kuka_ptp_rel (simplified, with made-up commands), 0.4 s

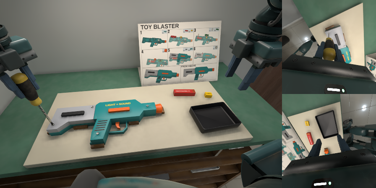R joints 109 87 -83 120 -76 112 -42, 316 -392 222, 0 -1 -100, -98 21 0, 52. L joints 120 38 -107 95 114 -90 96, 464 173 222, -1 0 -100, 68 -74 -1, 29. Torso joints 346. Base. Head -19 43. Camera 107 -27 459, 69 -24 -68, -33 -95 0

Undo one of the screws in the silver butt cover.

L: PTP_REL {A1 2.47, A2 -0.17, A3 -3.55, A4 -0.10, A5 2.12, A6 1.87, A7 32.84}
L: GRIP(0.4)
